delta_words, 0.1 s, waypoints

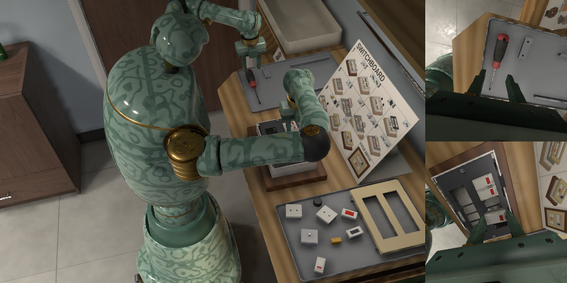R 161 1108 1031, 1 100 -1, 100 0 7, 44. L 31 1132 1412, 0 100 0, 98 0 19, 44. Base. Camera 1242, -8 74 67, 99 11 0

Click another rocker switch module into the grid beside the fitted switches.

R left 8 down 8 away 20 ccw 5 close 10 L right 0 tipaway 0 B500500500
